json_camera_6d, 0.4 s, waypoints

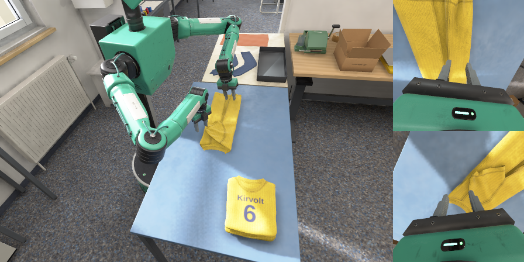R 25 -22 1151, 8 68 73, 76 -51 40, 50. L 201 -197 1295, 27 72 64, 87 10 -49, 37. Base. Camera 910, -8 -69 -72
{"right": {"position": [0.025, -0.022, 1.151], "rotation": [-0.646, -0.520, 0.559, 0.759, -0.512, 0.402], "gripper": 0.050}, "left": {"position": [0.201, -0.197, 1.295], "rotation": [0.418, -0.684, 0.598, 0.868, 0.105, -0.486], "gripper": 0.037}, "base": [0.000, 0.000, 0.000]}

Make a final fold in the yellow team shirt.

{"right": {"position": [0.047, -0.097, 1.212], "rotation": [-0.766, -0.425, 0.482, 0.638, -0.593, 0.491], "gripper": 0.047}, "left": {"position": [0.225, -0.232, 1.323], "rotation": [0.702, -0.563, 0.437, 0.687, 0.374, -0.623], "gripper": 0.037}, "base": [0.000, 0.000, -0.001]}
